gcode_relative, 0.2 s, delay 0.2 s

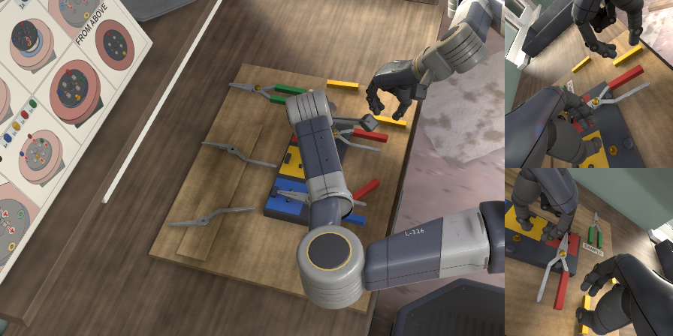R 360 -171 97, 0 -1 -100, 96 -29 0, 23, tips 15 28 124, 23 66 125, 6 65 125, -10 40 66, -22 39 59. L 467 -67 75, 1 0 -100, -11 99 -1, 18, tips 15 -31 125, 24 -63 125, 6 -63 125, -10 -41 66, -22 -39 59. Base. Camera 267 815 1094, 24 -59 -77, -95 -32 -5

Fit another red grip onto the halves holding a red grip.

T1 G91 G1 X-0.4 Y44.6 Z-1.1 A-0.1 B-0.2 C-4.7 S22.6
T2 G91 G1 X27.3 Y37.0 Z0.2 A-0.1 B0.2 C3.6 S17.6
